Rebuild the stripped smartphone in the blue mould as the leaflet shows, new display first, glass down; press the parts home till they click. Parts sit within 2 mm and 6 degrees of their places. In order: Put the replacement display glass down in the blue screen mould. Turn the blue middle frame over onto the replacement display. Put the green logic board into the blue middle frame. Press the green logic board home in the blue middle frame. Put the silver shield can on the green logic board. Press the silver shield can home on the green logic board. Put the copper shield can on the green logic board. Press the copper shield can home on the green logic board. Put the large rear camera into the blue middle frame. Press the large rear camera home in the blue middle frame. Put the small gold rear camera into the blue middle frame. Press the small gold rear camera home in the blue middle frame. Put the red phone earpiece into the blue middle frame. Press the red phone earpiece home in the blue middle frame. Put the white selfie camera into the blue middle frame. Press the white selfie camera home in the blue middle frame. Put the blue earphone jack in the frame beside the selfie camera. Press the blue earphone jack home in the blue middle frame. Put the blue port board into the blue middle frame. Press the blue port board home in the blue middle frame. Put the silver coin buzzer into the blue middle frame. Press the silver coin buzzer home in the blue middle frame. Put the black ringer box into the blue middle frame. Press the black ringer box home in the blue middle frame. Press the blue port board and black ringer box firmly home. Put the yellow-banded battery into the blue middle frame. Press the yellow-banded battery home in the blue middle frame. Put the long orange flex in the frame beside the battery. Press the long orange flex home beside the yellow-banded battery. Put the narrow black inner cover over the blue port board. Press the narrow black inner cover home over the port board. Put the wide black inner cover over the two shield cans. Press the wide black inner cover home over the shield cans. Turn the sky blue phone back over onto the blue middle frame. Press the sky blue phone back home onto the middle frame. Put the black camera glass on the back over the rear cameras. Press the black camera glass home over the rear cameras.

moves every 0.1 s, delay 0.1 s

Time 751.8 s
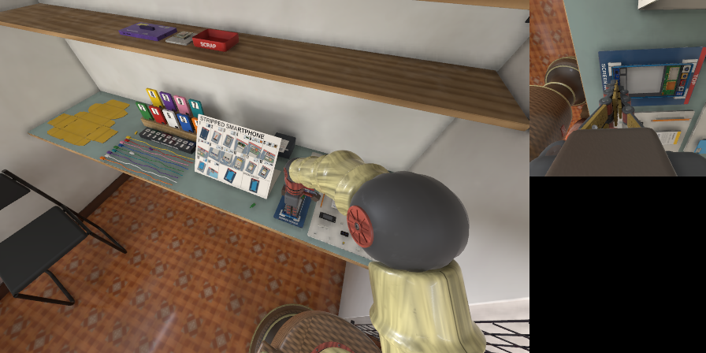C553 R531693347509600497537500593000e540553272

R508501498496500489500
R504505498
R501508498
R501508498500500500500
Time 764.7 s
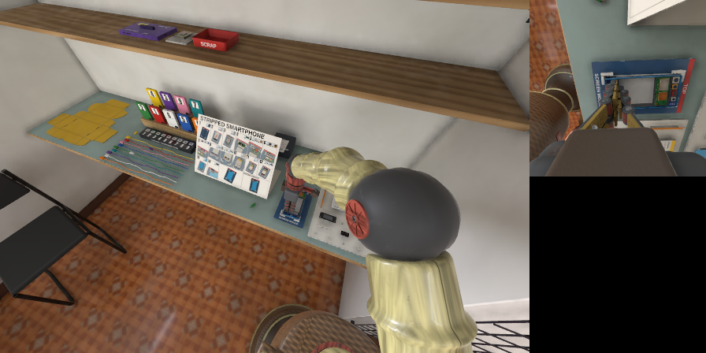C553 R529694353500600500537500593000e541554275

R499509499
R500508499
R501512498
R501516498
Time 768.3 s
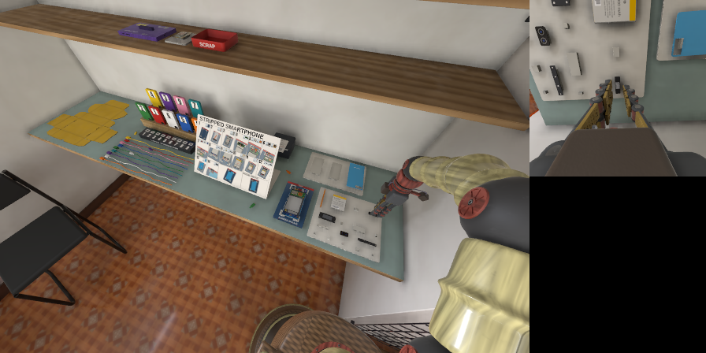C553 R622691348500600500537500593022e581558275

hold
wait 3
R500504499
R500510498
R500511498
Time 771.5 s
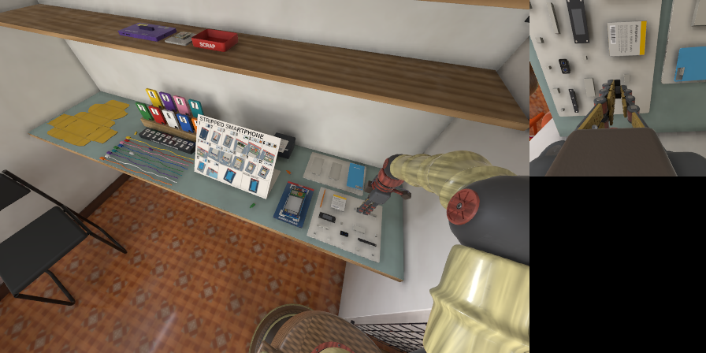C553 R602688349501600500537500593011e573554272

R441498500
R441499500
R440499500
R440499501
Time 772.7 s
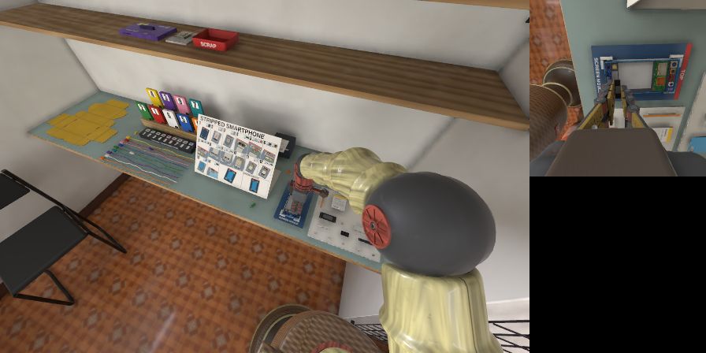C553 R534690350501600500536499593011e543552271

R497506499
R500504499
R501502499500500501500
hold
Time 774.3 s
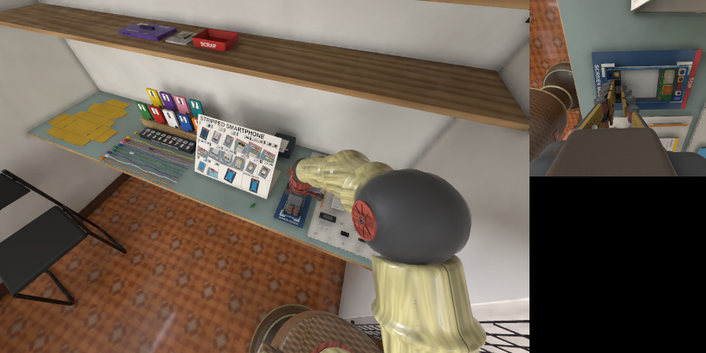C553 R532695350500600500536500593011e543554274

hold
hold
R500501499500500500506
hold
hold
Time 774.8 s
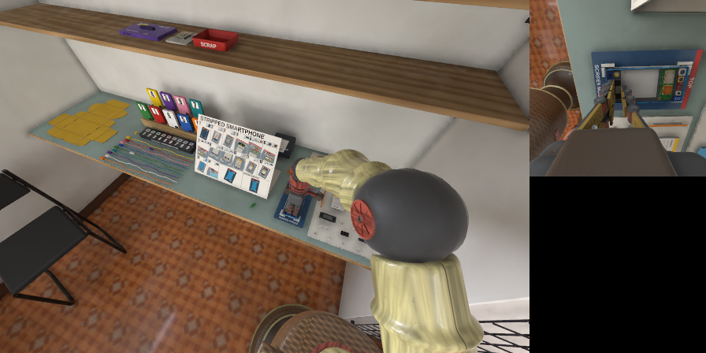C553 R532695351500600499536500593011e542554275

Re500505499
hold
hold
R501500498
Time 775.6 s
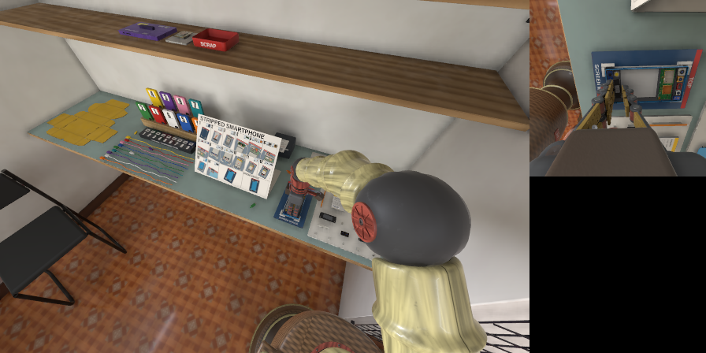C553 R533694350500600500536500593017e543554273

R500495499
hold
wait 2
R500498499501500500482
hold
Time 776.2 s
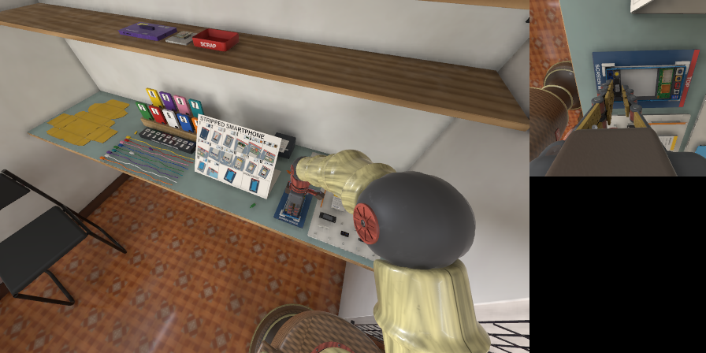C553 R532693350500600500536500593018e543554273

hold
hold
hold
hold
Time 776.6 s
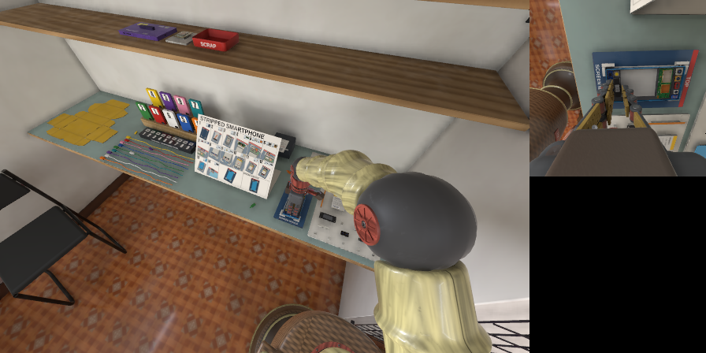C553 R532693350500600500536499593015e543553272

hold
hold
R500498497
R499499495500501500500
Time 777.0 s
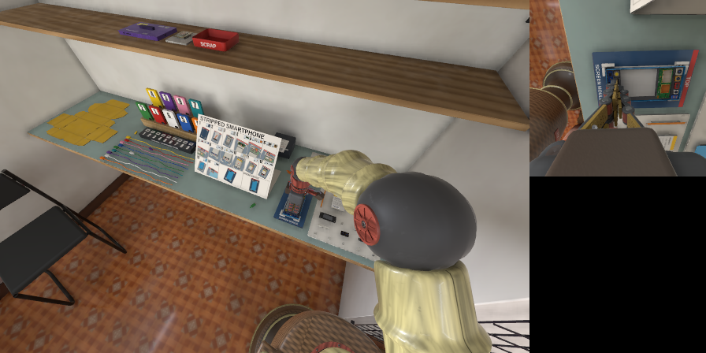C553 R532693350500600500536500593000e543553272

R499501494500502500500
R499505496
R500508498
R501509499
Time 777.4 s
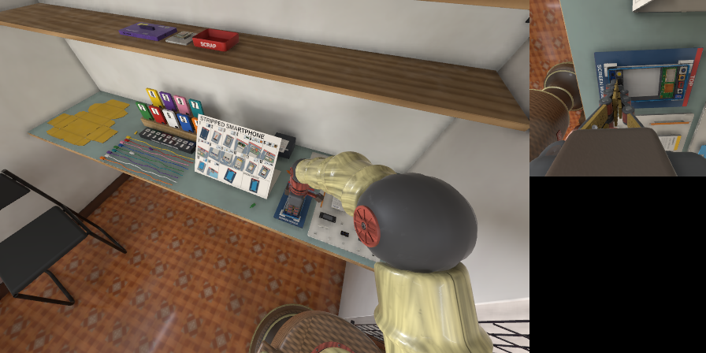C553 R532695349500600500537500593000e542554272

R501510499
R501514499
R501519499
R501522499
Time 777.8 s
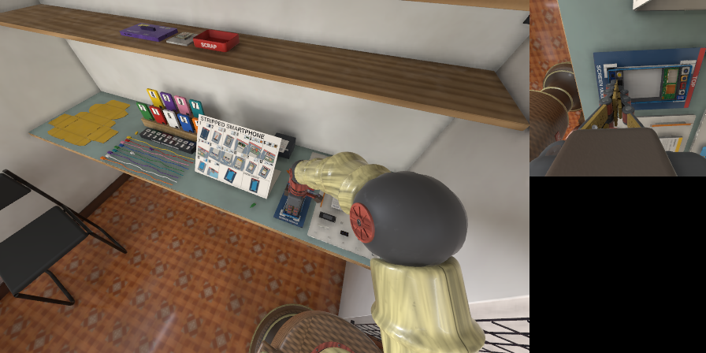C553 R532696350501600501537499593000e542555275

R501524499
hold
hold
R501510498
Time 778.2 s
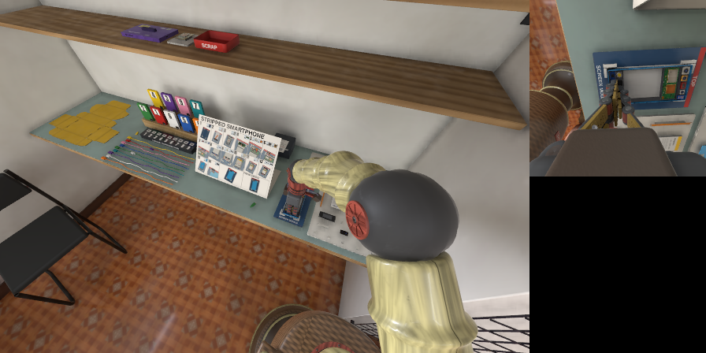C552 R532696352503600500538499593000e541556278

R501499498
R501496498
hold
R501498499
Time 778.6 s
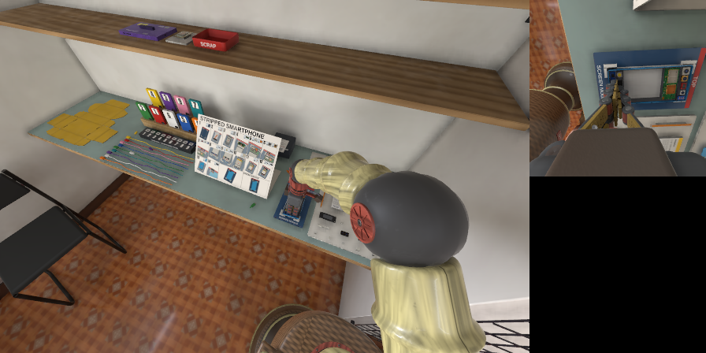C553 R532695349500600499537500593000e542554273

R501499499
R501503499
R501508499
R501513499
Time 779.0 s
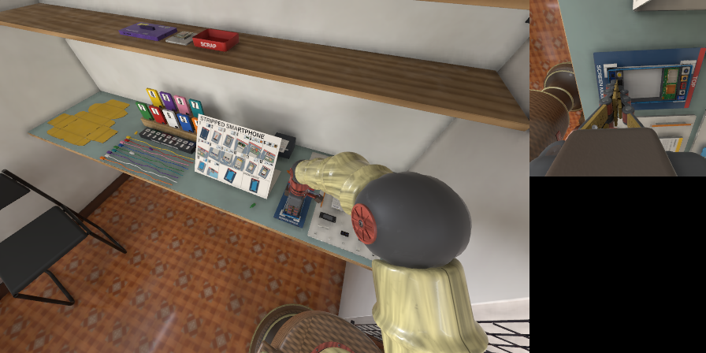C553 R532696349500600500537500593000e542554273

R501519499
R501523499
R501527499
R501528498
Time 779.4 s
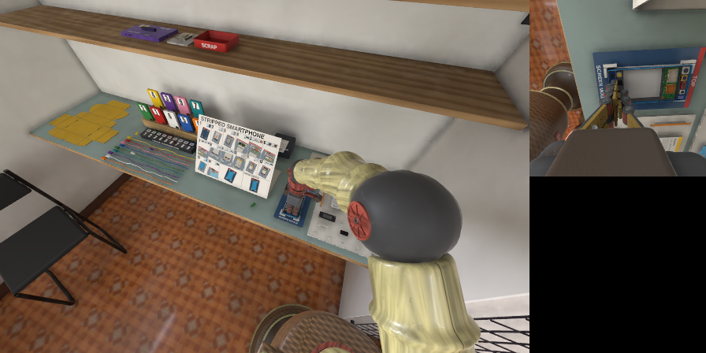C552 R532696352502600500538499593000e542556277

hold
hold
R501512498
R501498498
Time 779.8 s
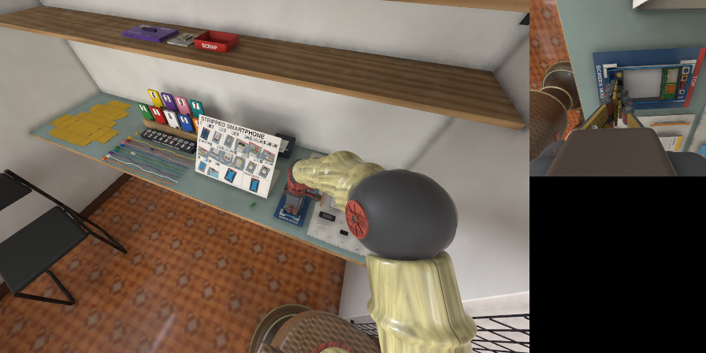C552 R532696352503600500538499593000e541556278

R501491498
R503486499
R511483501500500497500
R520487502498500494500
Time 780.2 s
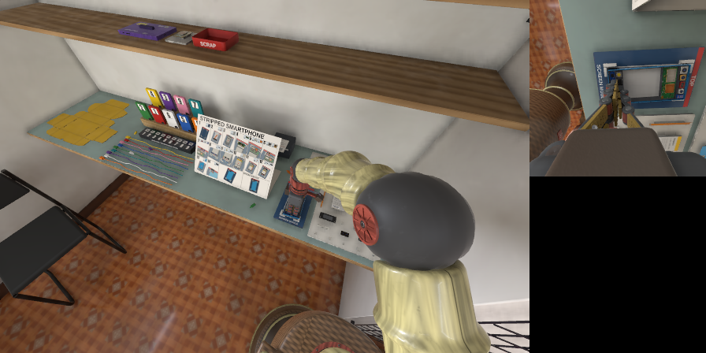C553 R532693349500600500537500593000e543553272

R528493506496500491500
R532497509496500490500
R529500508496499491500
R522500504497500492500
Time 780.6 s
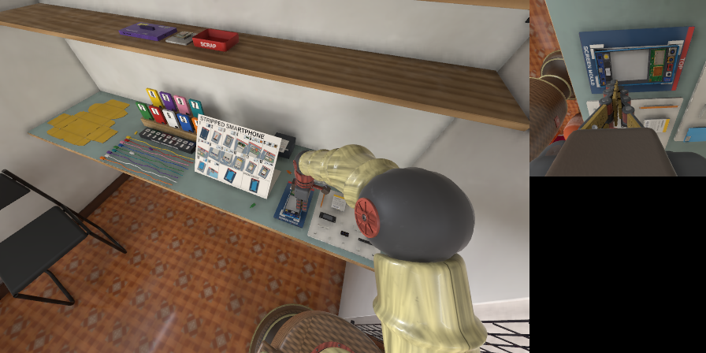C553 R543690352512599495537500593000e544554275

R512502502499500495500
R504504499
R501504498500500499500
R500502499
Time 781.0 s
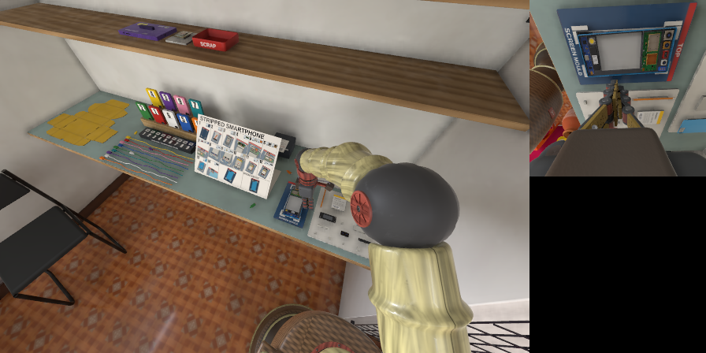C553 R549692354519598492537500593000e544556278

hold
hold
hold
hold
hold
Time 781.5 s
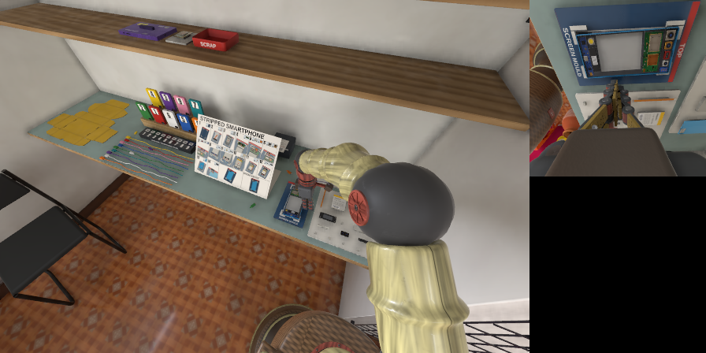C553 R549693354519598492537500593000e544557279

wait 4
R501501498
R501504498
R500505499
R500503500
R500502499
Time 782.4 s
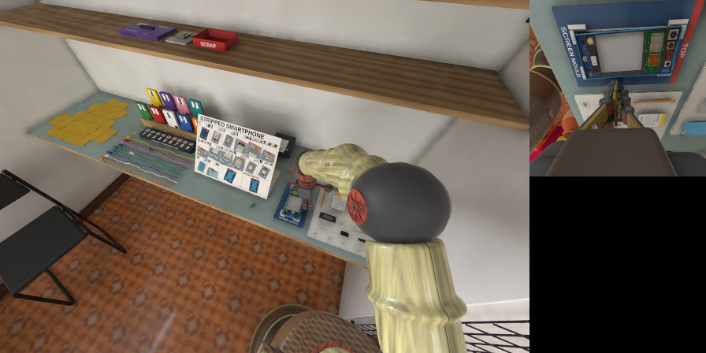C553 R549695354519598492537500593000e544558280

hold
R499499499
R498499499
R498499499
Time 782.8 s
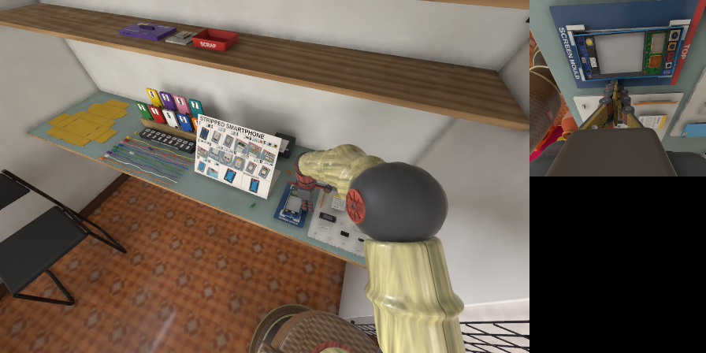C553 R549696354519598492537500593000e544558280

R499498499
R499498499
R499498499
R499498499
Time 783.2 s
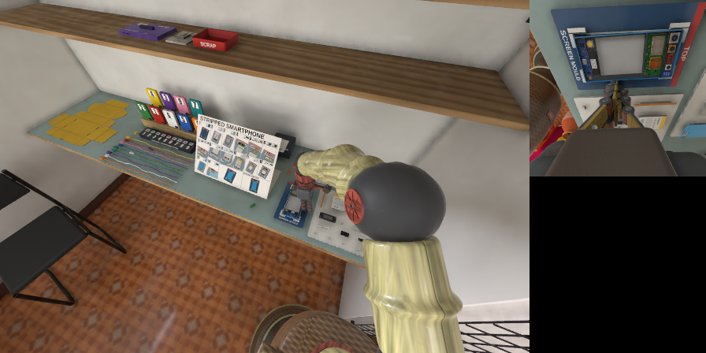C553 R548696354519598492537500593000e543558280

R499498499
hold
hold
hold
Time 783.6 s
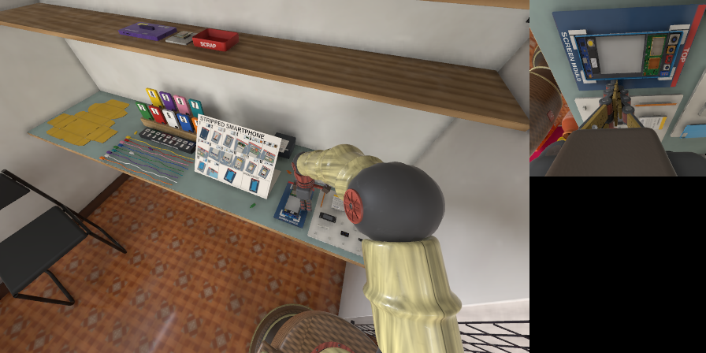C553 R548696354519598492537500593000e543558280

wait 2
R501498498
R502498497
R503498497
hold
R501498499
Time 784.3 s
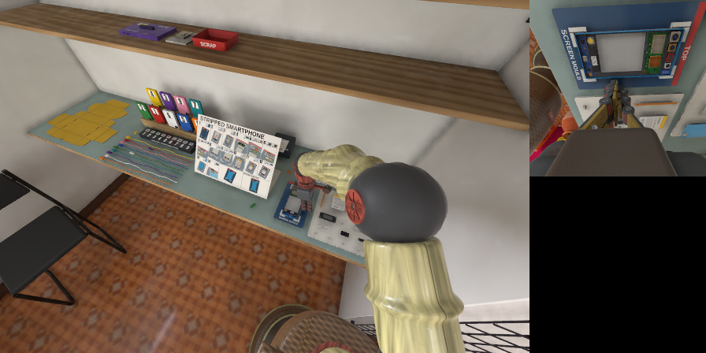C553 R549696353519598492537500593000e543558280

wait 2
R500495499
R499491498501500500518
R494488497501500502500
R488487495502500504500
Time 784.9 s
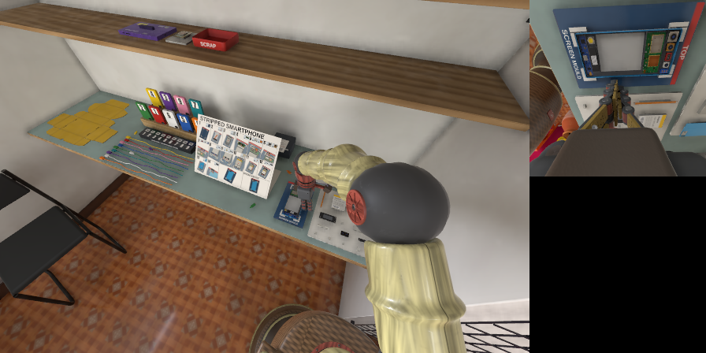C553 R548694353519598493537500593000e543557279

R483490494502500506500
R480494493503500508500
R479497492503500508500
R479498492503500508500
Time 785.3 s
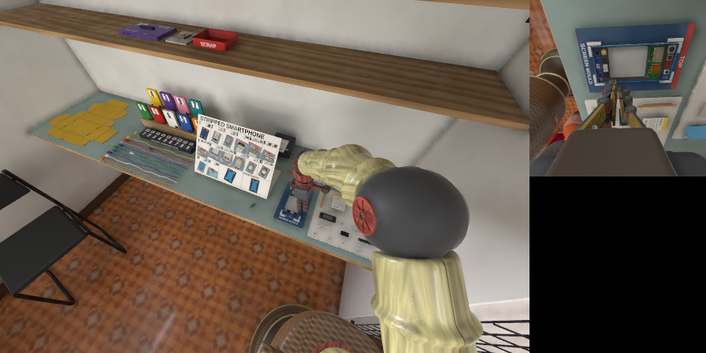C553 R541691352511599496537500593008e543554274

R479499493503500507500
R482499493502500506500
R489501496
R496503497
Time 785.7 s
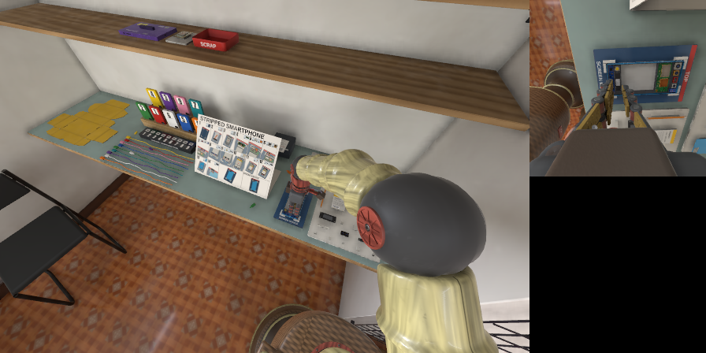C553 R532691349501600500537500593018e543552271

R499503499
R500501499
hold
R501499498
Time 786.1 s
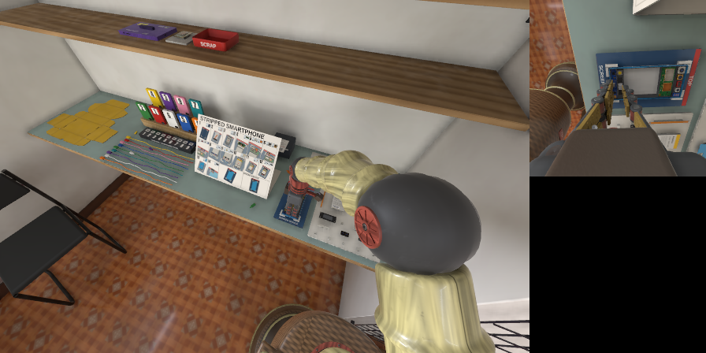C553 R531692349500600500537500593018e542553271

hold
hold
hold
R500498499
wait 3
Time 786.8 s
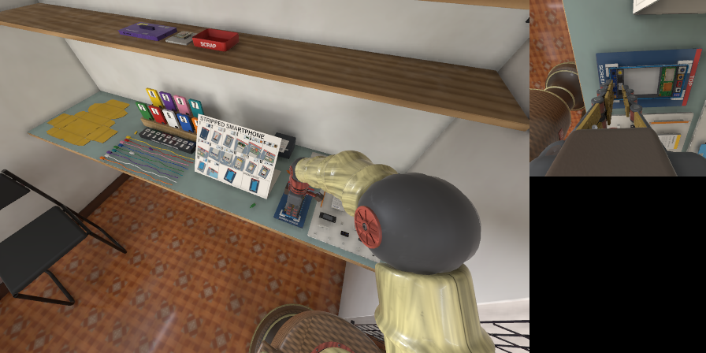C553 R531693349500600500537500593018e542553271

hold
hold
R500498499501500500482
hold
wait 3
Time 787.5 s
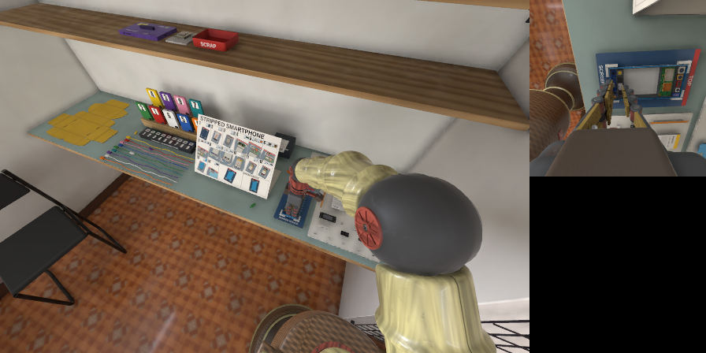C553 R531693349500600501537499593018e542552271

hold
hold
hold
R501499498498500497500
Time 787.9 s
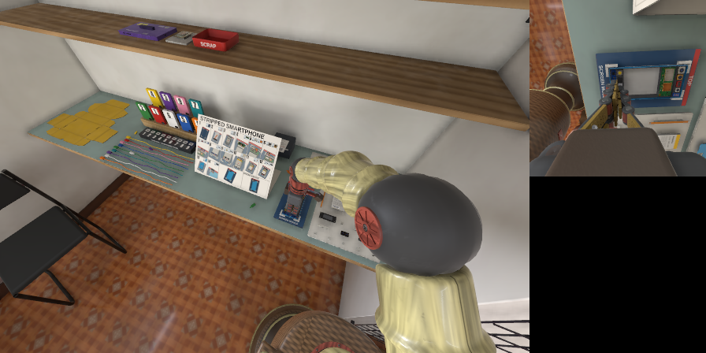C553 R531693349500600500537499593000e542552271

R503499497496500491500
R503499497495499487500
R503498497494499486500
R503498496494500486500
